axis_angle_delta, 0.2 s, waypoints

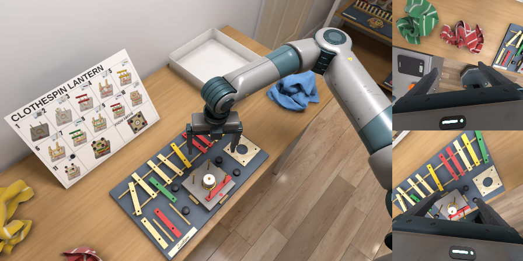R 542 -338 133, -1 1 -100, -90 -43 0, 125. L 677 244 304, 0 0 -100, 0 -100 0, 128. Base. Camera 444 99 898, 18 -52 -83, -93 -37 3

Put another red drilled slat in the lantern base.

right position: 4.7 -6.1 -0.9; rotation: -0.02 -0.01 -1.00 32.5
left position: 0.0 0.0 0.0; rotation: -0.86 0.50 0.14 0.1
base: 0.0 0.0 0.0
